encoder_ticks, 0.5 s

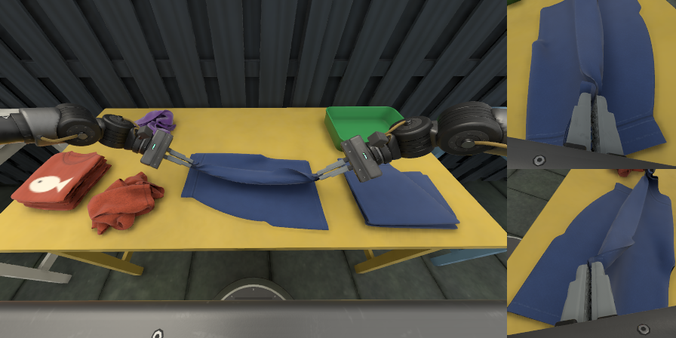R joints 114 63 -122 124 -25 31 -140, 437 -194 946, -8 82 -57, 85 36 39, 3. L joints 108 55 -127 105 -18 39 -147, 522 214 901, -6 -82 -57, -85 34 -40, 4. Torso joints 627. Base. Camera 152 0 1320, 63 0 -77, 0 -100 0
3344,2770,657,3461,1765,2404,450,3,3277,2672,602,3241,1840,2496,378,4,627,0,0,2048

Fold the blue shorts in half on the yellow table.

3229,2800,655,3511,1768,2324,258,0,3249,2678,566,3268,1865,2471,241,0,627,0,0,2048
